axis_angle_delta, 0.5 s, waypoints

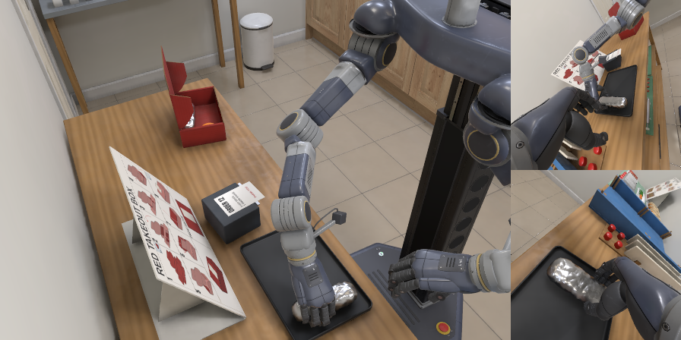R 484 214 38, 0 -14 -99, 0 99 -14, 45, tips 15 16 124, 21 76 126, 4 76 125, -13 74 121, -27 72 110. L 353 345 192, 13 -16 -98, -62 76 -21, 50, tips 15 -15 125, 21 -79 125, 4 -80 125, -12 -80 122, -27 -82 109. Base. Camera 768 652 916, -27 -69 -67, -91 41 -6

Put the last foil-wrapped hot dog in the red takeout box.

right position: -0.1 -2.1 9.1; rotation: 0.07 -0.12 -0.99 2.8; gripper: 3.0; thumb: 0.0 1.4 -0.2; index: 0.0 -0.8 -0.1; middle: 0.0 -0.5 -0.1; ring: 0.0 -0.2 0.0; little: 0.0 0.0 0.0
left gripper: 5.0; thumb: 0.0 0.0 0.0; index: 0.1 0.0 0.1; middle: 0.0 0.1 0.0; ring: 0.0 0.0 0.0; little: 0.0 -0.1 0.0
base: 0.0 0.0 0.0
